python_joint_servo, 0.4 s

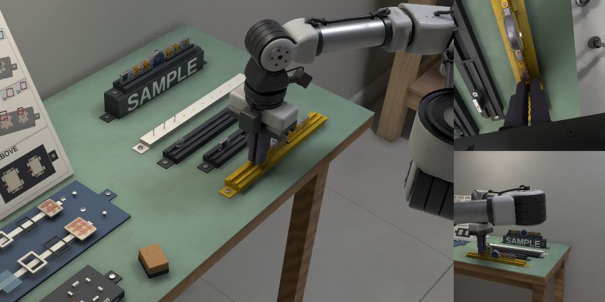R joints 87 95 -83 134 98 -92 -29, 560 -116 856, 0 -1 -100, -97 24 0, 5. Torso joints 548. Camera 227 855 1688, 29 -72 -63, -90 -42 7
arm.servo_j([1.527, 1.656, -1.443, 2.347, 1.715, -1.604, -0.505])
arm.gripper.move(0.005)
torso.move(0.548)

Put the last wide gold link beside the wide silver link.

arm.servo_j([1.535, 1.655, -1.443, 2.342, 1.715, -1.608, -0.516])
arm.gripper.move(0.015)
